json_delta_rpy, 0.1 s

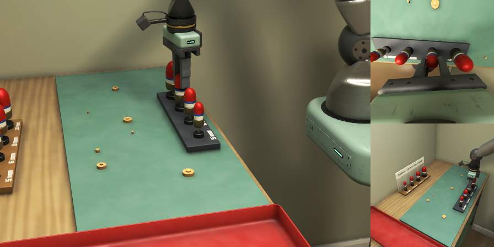R 440 -102 961, 0 0 -100, 15 -99 0, 31. Camera 738 1160 1435, -22 -89 -41, -97 24 -1

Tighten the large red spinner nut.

{"arm": {"grip": 0.01}}
